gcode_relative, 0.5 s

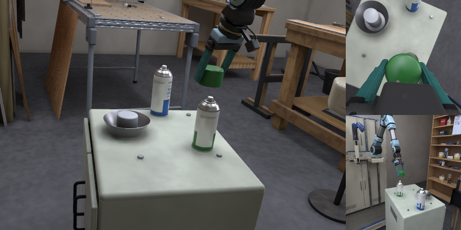R 241 -581 225, 5 -35 -94, -99 -14 0, 65. Camera 749 223 478, -42 -83 -37, -90 41 12

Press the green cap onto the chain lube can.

G91 G1 X-15.9 Y-5.2 Z-13.6 A0.0 B0.2 C0.0 S54.7
